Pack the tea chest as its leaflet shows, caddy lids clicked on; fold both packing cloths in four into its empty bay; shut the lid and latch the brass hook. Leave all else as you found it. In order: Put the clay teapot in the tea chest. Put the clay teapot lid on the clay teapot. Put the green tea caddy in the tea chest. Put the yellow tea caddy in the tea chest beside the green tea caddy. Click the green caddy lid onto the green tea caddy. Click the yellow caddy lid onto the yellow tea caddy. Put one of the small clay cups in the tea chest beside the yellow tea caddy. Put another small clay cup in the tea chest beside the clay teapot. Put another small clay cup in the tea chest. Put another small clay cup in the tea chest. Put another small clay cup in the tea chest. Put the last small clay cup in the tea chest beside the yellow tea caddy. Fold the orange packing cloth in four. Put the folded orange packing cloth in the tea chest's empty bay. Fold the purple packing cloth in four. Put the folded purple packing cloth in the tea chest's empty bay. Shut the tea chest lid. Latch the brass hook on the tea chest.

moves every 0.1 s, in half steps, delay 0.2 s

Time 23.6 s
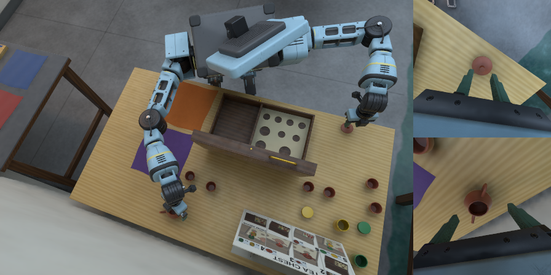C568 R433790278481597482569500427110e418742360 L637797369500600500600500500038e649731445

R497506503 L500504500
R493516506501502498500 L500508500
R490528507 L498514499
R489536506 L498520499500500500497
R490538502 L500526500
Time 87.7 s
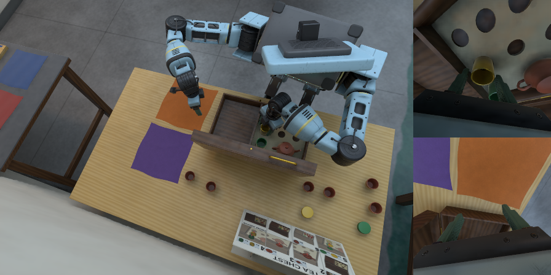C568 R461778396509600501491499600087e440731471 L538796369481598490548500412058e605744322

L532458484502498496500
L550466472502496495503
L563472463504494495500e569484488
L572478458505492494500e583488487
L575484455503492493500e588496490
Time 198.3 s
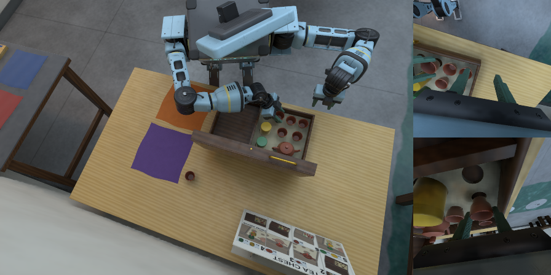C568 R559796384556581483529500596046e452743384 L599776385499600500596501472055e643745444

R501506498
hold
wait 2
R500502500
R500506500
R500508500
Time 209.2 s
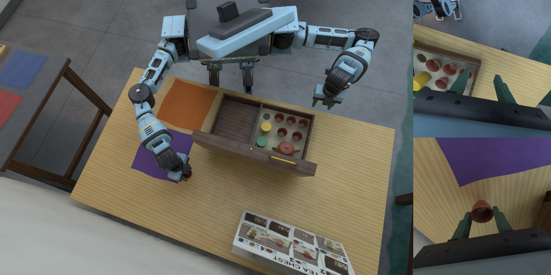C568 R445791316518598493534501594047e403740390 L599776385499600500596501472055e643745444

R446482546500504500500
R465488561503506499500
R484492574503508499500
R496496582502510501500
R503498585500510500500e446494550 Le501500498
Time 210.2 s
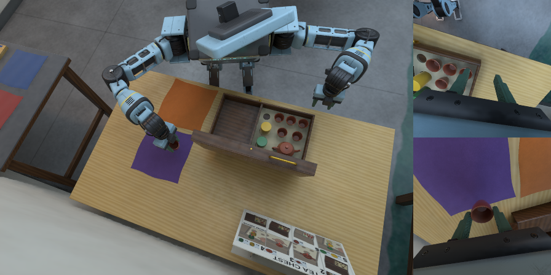C568 R432784351517598491545500590047e372736414 L599776385499600500596501472055e643745444

R569498551e516488483
R575498548502498501500e525482474
R575498548
R575498548501496498500
R573498547
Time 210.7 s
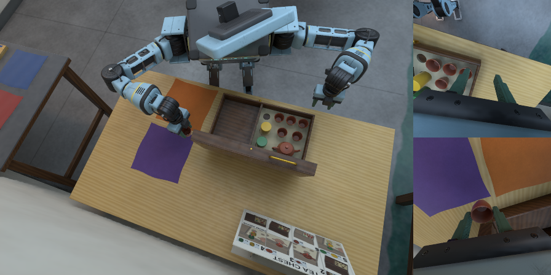C568 R448784367517598491545500589047e374734412 L599776385499600500596501472055e643745444

R573498547500498500500
R575498548500498500500e550478463
R576498546500496500500
R575498543
R577498533501496498500
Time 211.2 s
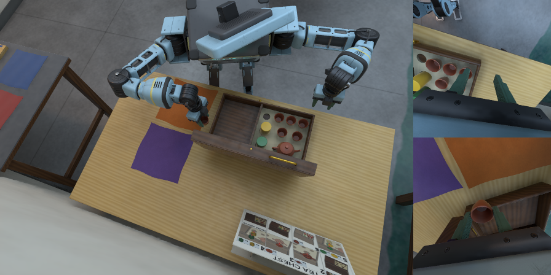C568 R469783379517598492543500590047e385730403 L599776385499600500596501472055e643745444

R583500525501494498500
R585502517500494500500e583486463
R587502511500494500500e583486468
R588502509500494500500e586494471
R587502511500492500500e585494477
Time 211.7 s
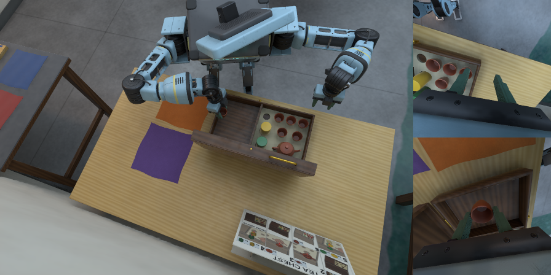C568 R491783388517598493539500592047e404726392 L599776385499600500596501472055e643745444

R585502510501492498500
R586500509501494498500
R588500509498494499500
R589502508498494499500
R586502504500494500500e584498503
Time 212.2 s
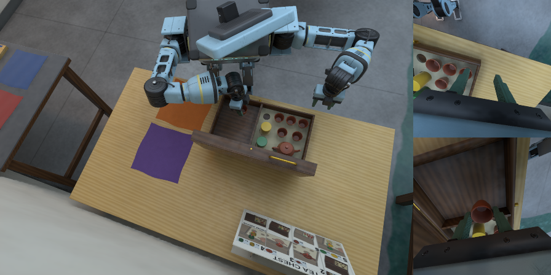C568 R515784390518598494533499594047e428726386 L599776385499600500596501472055e643745444

R582504498500494500500
R574508492
R560516488
R537526491
R518534495
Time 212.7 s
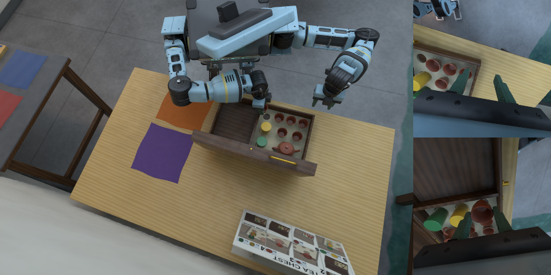C568 R536784391518598495529500596047e452727387 L599776385499600500596501472055e643745444

R505534498
R501532498
R500518500
R500506500
hold
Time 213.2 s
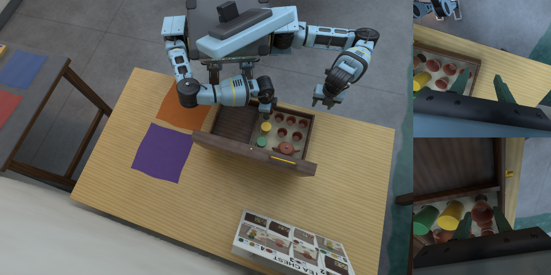C568 R543793389518598495529500596047e457732387 L599776385499600500596501472055e643745444

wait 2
R498504499
R497510501
R499512502
R500510500e502500501
R500510500e500500500
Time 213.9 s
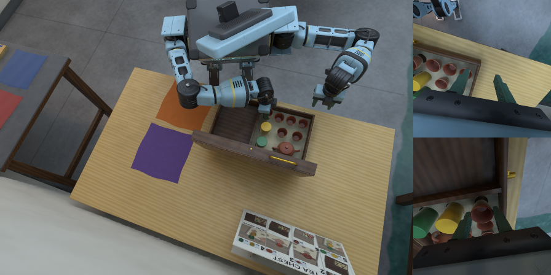C568 R543795389518598495529500596047e457733387 L599776385499600500596501472055e643745444

R500510500e498502499
R500510500
R500508500
R500508500
R500508500
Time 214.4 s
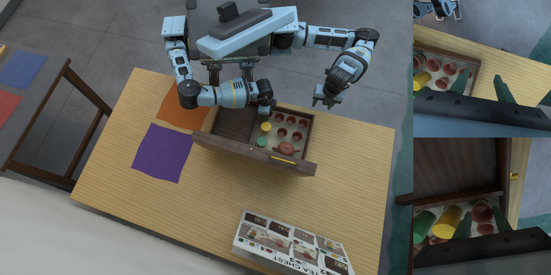C568 R543798389518598495529500596047e457734386 L599776385499600500596501472055e643745444

R499508502
R499508502
R500508500
R500508500
R500500500
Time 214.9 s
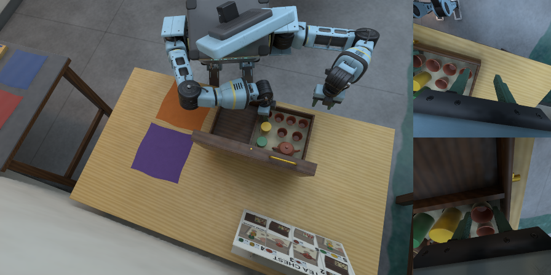C568 R543800389518598495529500596047e457735386 L599776385499600500596501472055e643745444

hold
hold
hold
hold
hold
R500500500500500500505
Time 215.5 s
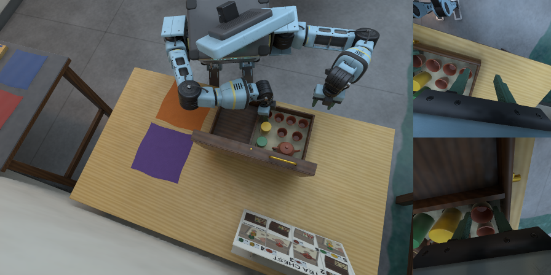C568 R543800389518598495529500596047e457735386 L599776385499600500596501472055e643745444

hold
hold
hold
R500496500
R500488500
R498476499
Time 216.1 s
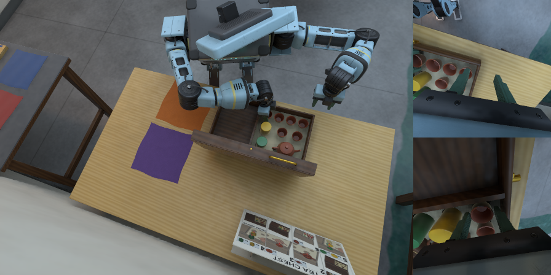C568 R543800389518598495529500596052e457735386 L599776385499600500596501472055e643745444

R496464498
R491456500
R484454501
R468458503501498503500
R446464502502498505500e455474497
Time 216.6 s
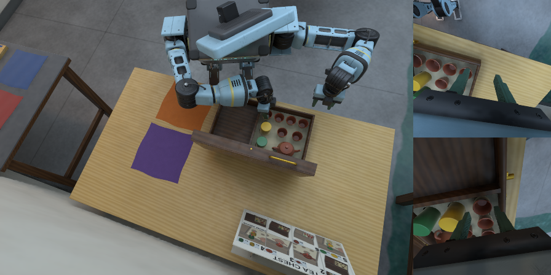C568 R542791389518598494529500596052e456732386 L599776385499600500596501472055e643745444

R430470503501498507500e446474497
R423472504501498507500e439476499
R422474506503498508497e436482500
R423476504503498508500e437484502
R437482504503498508500e450488504
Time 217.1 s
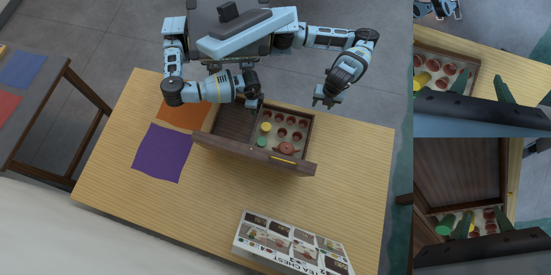C568 R525782390513599496527501596052e443725386 L599776385499600500596501472055e643745444

R456488504502498505500e465490504
R477492503
hold
R498500499
hold
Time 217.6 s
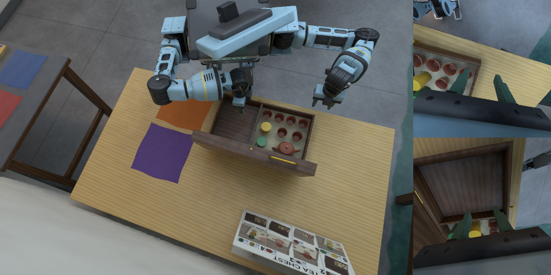C568 R512778391509600497525500597049e431722387 L599776385499600500596501472055e643745444

hold
B497499497
B489494490
B477489479
B465483469
B455479461
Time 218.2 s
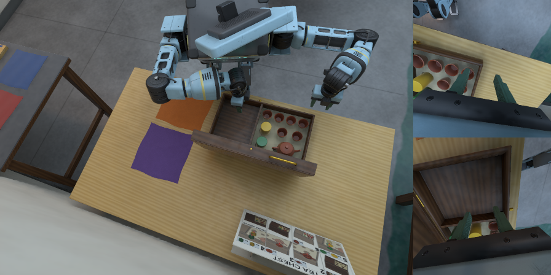C568 R509779393509600498528500596049e428722390 L596777385499600500596501470055e642745444

B448476455
B445475451
B445475450
B447476452
B452479457
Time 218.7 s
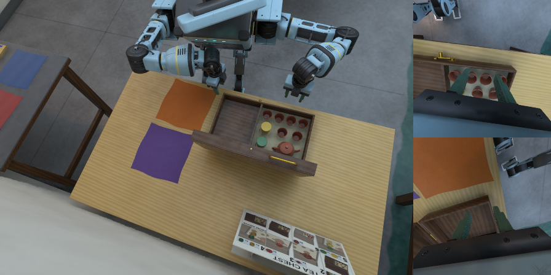C568 R483778421509600496543500590049e404722427 L567776399499600500589501455055e624745448

B460482464
B470486473
B482491484
hold
hold
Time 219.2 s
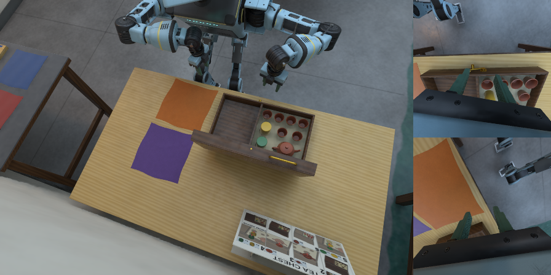C568 R465778447508600494555500583049e387722467 L546776414500600500582500443055e607745454

hold
hold
hold
hold
hold
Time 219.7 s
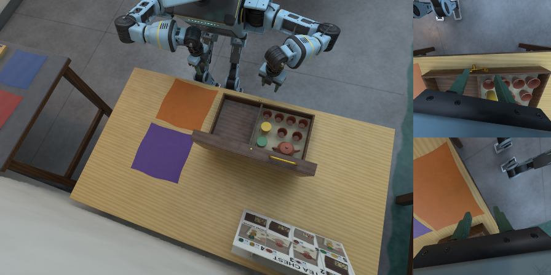C568 R465778447508600495555500583049e386722469 L545776413499600500582501443055e606745455

L498500499
R494500495 L488500497500504500500
R484502491500498500500 L473502492500510500500
R472504480502496501500 L448506485500518500500
R461506471501496503500 L429508478500526500497
R450508464501496503500 L419508476500530500500
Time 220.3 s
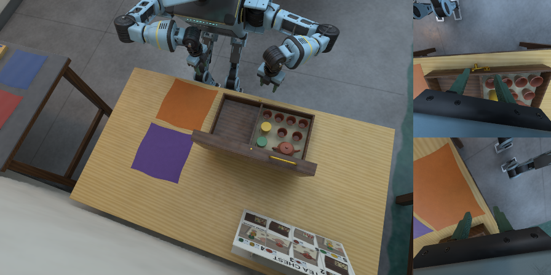C568 R463778447508600495555500584049e385723470 L542776413499600500580501440055e604745452

R445508462501494503500 L414508476500530500500
R441508460501494503500 L414510476498530499500
R442508458501494503500e475508511 L414510476500530500500e433500445
R444508459501494503500e478506510 L414508476499530502500e434486452
R443506461501494503500e480508511 L414506476499532502497e431482458
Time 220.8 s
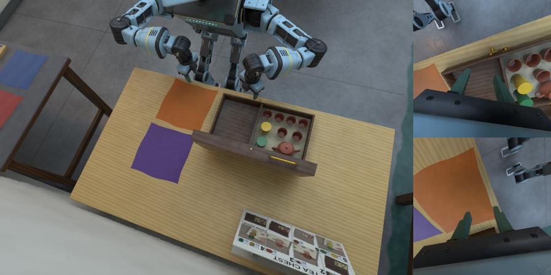C568 R450780437506600496551500586049e377727473 L520779407500600500561500421052e588747435

R443508461501494503500e483510508 L414508476500532500500
R442508458501494503500e486508507 L412510475498530499500
R442508458501494503500 L413510473497530501500
R443508461501494503497 L415508474499532502500
R443508461500494504500 L417510475500532500500
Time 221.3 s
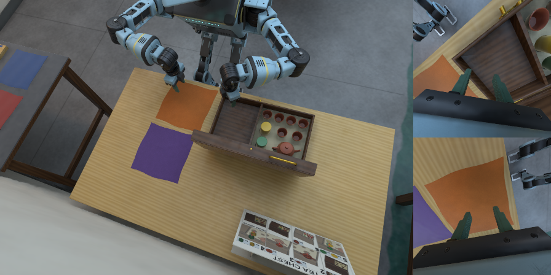C568 R434783426504600498545500589049e372729475 L497781400500600500535500406049e567745423

R444508459500494504500 L419512476500530500497
R444510459501496503500 L428514474499530502500
R447512458499496502500 L440518473499532502500
R451518458499496502500 L448522470498532499500
R456524458e512510488 L451522469498532499500
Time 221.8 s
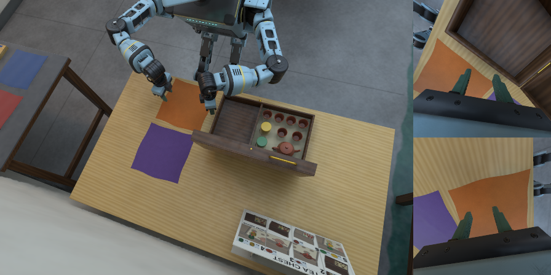C568 R418785415501600500541499591046e370732476 L474784393500600501506501400049e545745417

R462528458 L451522469499532502500
R467530461 L452524469499532502500
R476534471 L456526471500530500500
R485534480 L461526475500526500500
R492532490 L473530483499516502500
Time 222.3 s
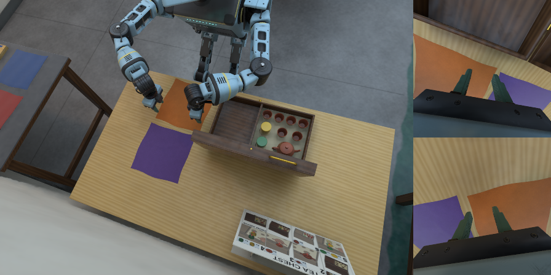C568 R406792404501600500539500592046e373737473 L461790385500600500475500403046e529747417

R497530497 L485534489497508501500
R500528500 L495536496498504499500
R500524500 L498534499e502508501
R500516500 L500528500e504506500
R500510500 L500516500
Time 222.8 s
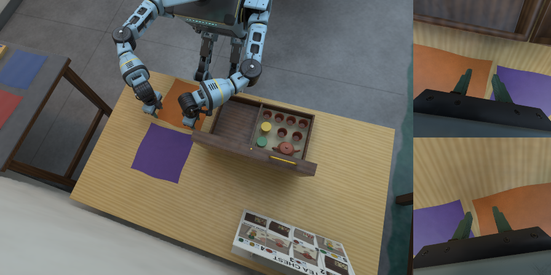C568 R404801401500600500539500592046e374742472 L454799380500600500461500408046e521750418

R500506500 L500508500
hold
hold
hold
R501504503 L502504501
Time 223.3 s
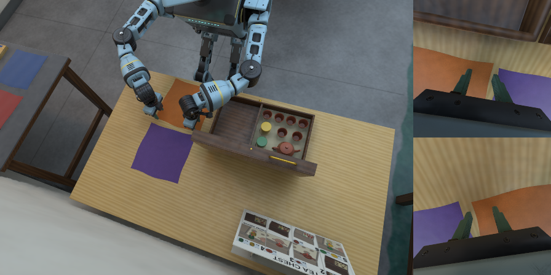C568 R404803401500600500539500592046e374743472 L454803380500600500461500408046e521752418

R501510503 L502510501
R500516504e497500503 L504516502
R499518506 L504518502501500503500
R500514504 L504516500
R500512504502498501500 L504512500500500500500
hold
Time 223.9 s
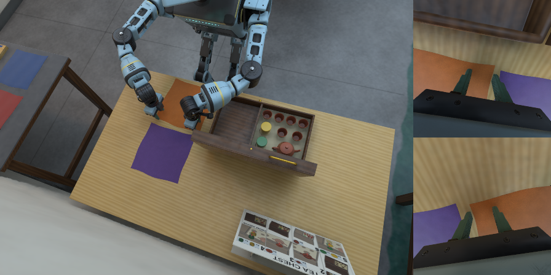C568 R404806402500600500539500592046e373744472 L455806381500600500461500408046e522753418

R500502500 L500502500
hold
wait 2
R500502500 L500502500
R500506500 L500506500
R500508500 L500508500
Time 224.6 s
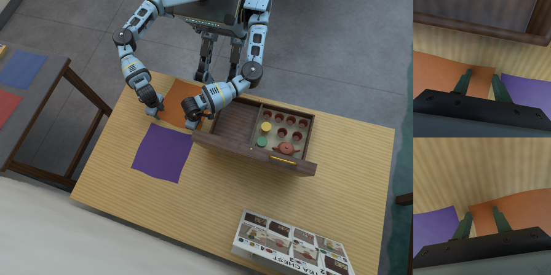C568 R404808402500600500538500592046e373745472 L455808381500600500461500408046e523754418

R500506500 L500508500
R500506500 L500506500
R500508500500500500497 L500508500500500500497
hold
hold
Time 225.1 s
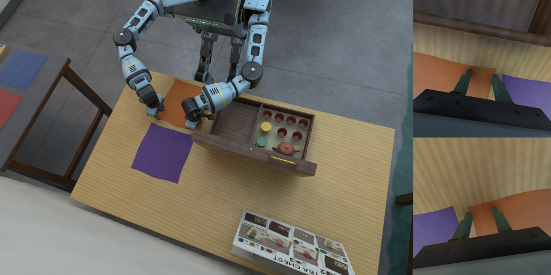C568 R404809402500600500538500592046e373745472 L455809381499600500461500408046e523755418

hold
hold
hold
R500508500500500500494 L499508497500500500495
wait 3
R498508499500500500495 L500508500500500500494
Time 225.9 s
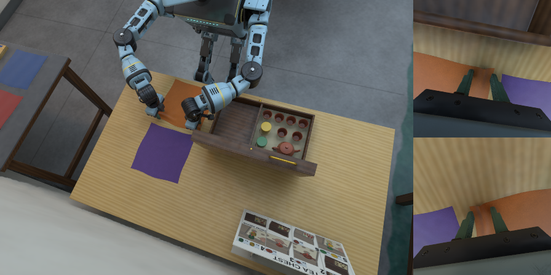C568 R404809403500600500538500592037e373745472 L455809381500600500461500408038e522755418

hold
hold
hold
R498508499500500500494 L501508498500500500495
hold
hold
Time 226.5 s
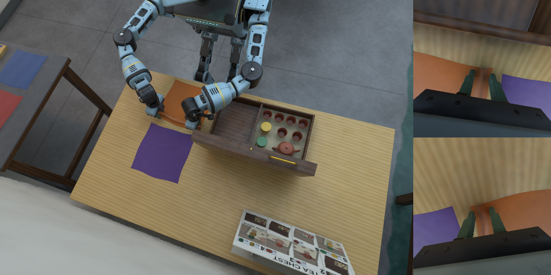C568 R404809403500600500538500592032e373745472 L455809381500600500461500408032e522755418

hold
R498508499500500500494 L501508498500498500494
hold
hold
hold
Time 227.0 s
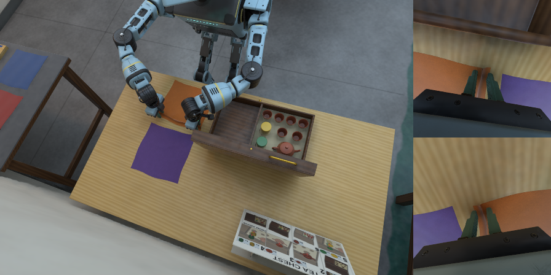C568 R404809403500600500538500592021e373745472 L455809381500600500461500408021e522755418

R498508499500500500495 L501508498500500500494
hold
hold
hold
R498510499500500500494 L501508498500500500495
hold
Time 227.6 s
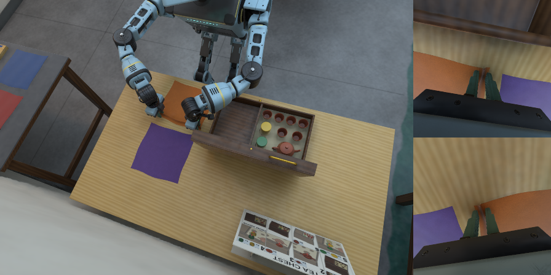C568 R404809403500600500538500592016e373745472 L455809381500600500461500408016e522755418

R498508499
hold
R498508499500500500497 L501508498500500500496
hold
L501508498500500500503
hold
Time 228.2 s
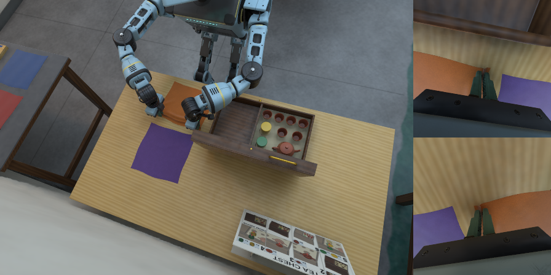C568 R404809403500600500538500592006e373745472 L455809381500600500461500408005e523755418

R498508499502500501495 L501508498502500501495
hold
R500510500
hold
R500508500 L500510500
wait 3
R501494503496502500500 L503494503496500500500
R502480505493502501500 L504478506493500501500
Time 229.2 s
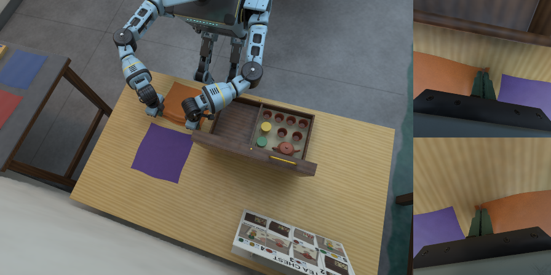C568 R404809403500600500538500592002e373745472 L455809381499600500461500408002e523755418

R503470508491500500500 L505468509492500503500
R506468511490500502500 L506468511492500503500
R505472513492500503500 L506472511490500502500
R504472515492500503500 L507472514490500502500
R507472519489500504500 L509472519490500502500
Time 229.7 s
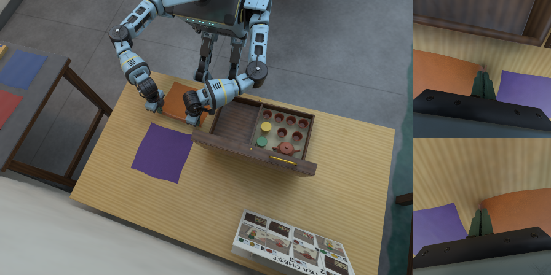C568 R405803405498600493539507592002e369742475 L456803383497600493461493408002e528753418

R509472519489500504500 L511472520489500504500
R510472522489500504500e484478515 L512472523489500504500
R511476525491500505500e483476518 L513474526489500504500
R512478527489500504500 L512478527489500504500
R513482530489500504500 L513480530490500502500
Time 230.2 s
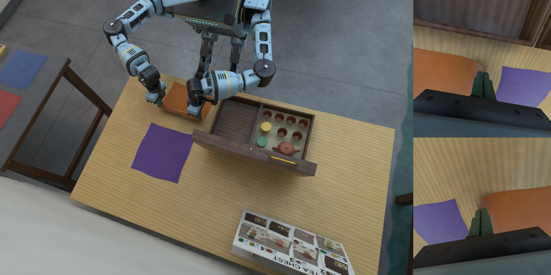C568 R408795410495598483538518591002e364737480 L459795389494598483462482409002e535750417

R512482532489500504500 L514482531490500502500e528486502
R512486532489500504500 L515486533489500504500
R514490533489500504500 L517492534489500504500
R513494534489500504500 L517496534488500503500
R513498534489500504500 L515498535488500503500
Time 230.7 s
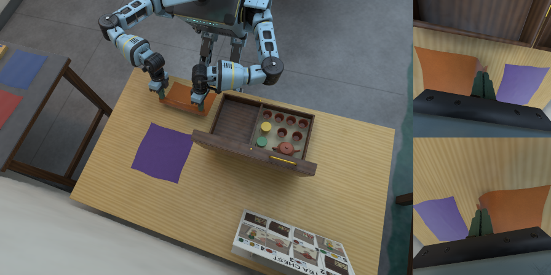C568 R411790418491596473537529588002e360733484 L463790397490596473463472412002e543748417

R515502535489500504500 L515500535489500504500
R515506533489502504500 L517504534489500504500
R514510533489502504500e495494506 L518508532489500504500
R512512532489500504500 L514512531489500504500
R511514529489500504500 L513516530488498503500
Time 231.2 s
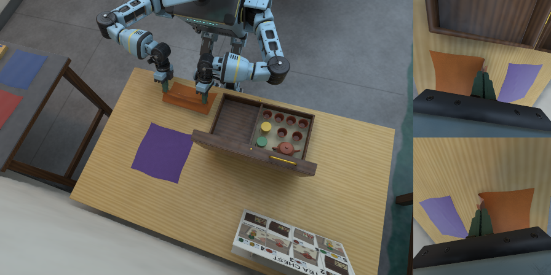C568 R415790428488592463537539584002e357732488 L467790407486592463464461416002e550748418

R512518527491500505500 L514518528488498503500
R511520525491500505500 L513520526490500502500
R509522524489500506500 L512522523490500502500
R508524521489500504500 L510522522489500504500e508508502
R507524519489500504500 L509524519489500504500
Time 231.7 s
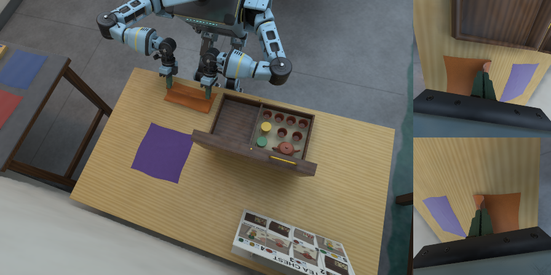C568 R419794435485588455535548581002e357733488 L470795415484588455465452420002e553752419

R506524516491500505500 L509524515490500502500
R507526514491500505500 L508526512490500502500
R504526511492502503500 L506524511492498503500
R502524510492502503500 L505524509492498503500
R503522508492500503500 L504522506492500503500
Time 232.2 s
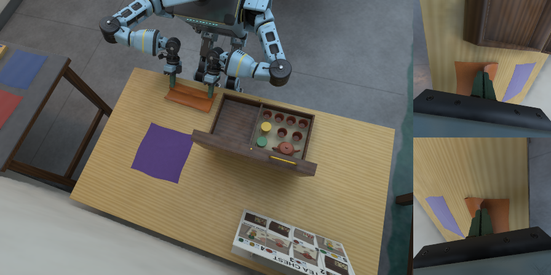C568 R421802440481582446533557575002e358737485 L473802420480582446467442425002e554756419

R500512504 L503512503495500502500
R499504502497500501500
L500500500
hold
R498500499500500500516 L501500498500500500516
